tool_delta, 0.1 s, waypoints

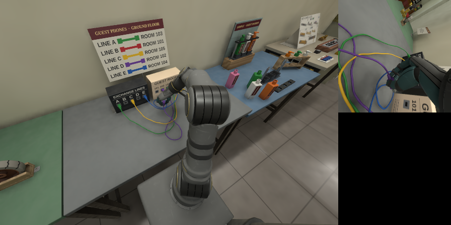R -31 497 502, -8 96 28, -96 1 -29, 9, tips 13 27 104, 18 48 105, 4 49 105. Base. Camera 580, 0 75 66, 100 0 0

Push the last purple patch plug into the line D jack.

R486549504495500486491t502513496i499492498m500495497 B500500500
